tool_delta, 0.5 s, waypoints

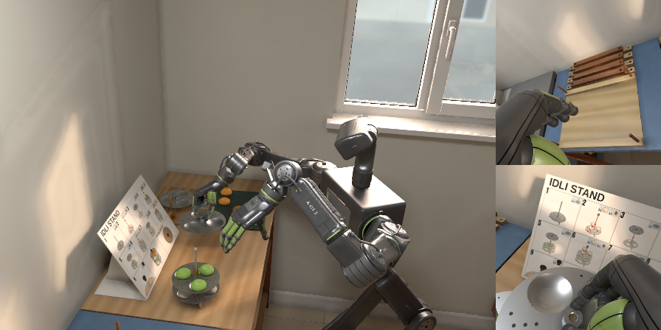R -132 945 1457, -5 91 -42, -99 0 13, 7, tips 15 31 124, 16 62 126, 7 45 63, -10 43 56, -22 42 51. L 16 772 1079, 0 100 0, 94 0 33, 96, tips 15 12 123, 21 -106 124, 4 -106 125, -13 -107 122, -28 -104 102. Base. Camera 1194, 1 45 89, 100 -3 0

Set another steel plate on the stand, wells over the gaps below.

R523500510499499501493t503512497i502487496m500500500r500500500l500500500 L500500500500500500500 B500500500
